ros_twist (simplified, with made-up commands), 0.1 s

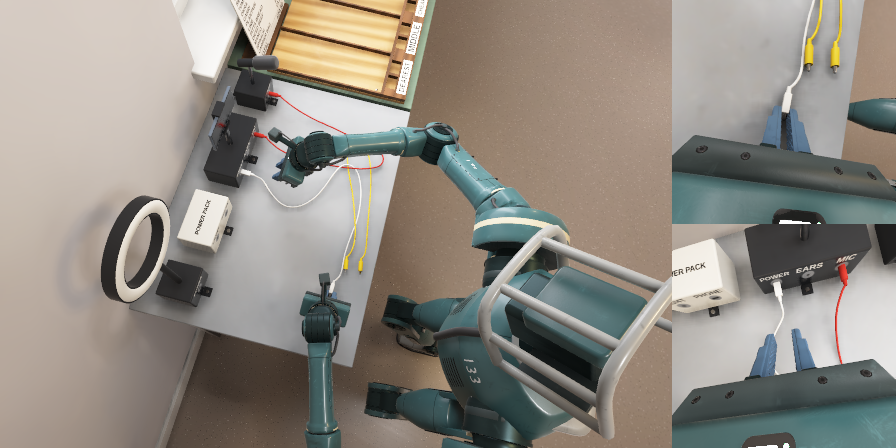R 594 -334 905, 50 -2 -86, -1 -100 2, 23. L 390 -70 815, -2 -50 -86, -100 3 0, 9. Base. Camera 381 148 1985, 3 -33 -94, -97 -24 5

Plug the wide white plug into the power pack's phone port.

right_twist: {linear: {x: 0.000, y: 0.000, z: 0.000}, angular: {x: 0.00, y: 0.00, z: 0.00}}
right_gripper: {position: 0.023}
left_twist: {linear: {x: 0.000, y: 0.000, z: 0.000}, angular: {x: 0.00, y: 0.00, z: 0.00}}
left_gripper: {position: 0.000}
cmd_vel: {linear: {x: 0.000, y: 0.000}, angular: {z: 0.00}}
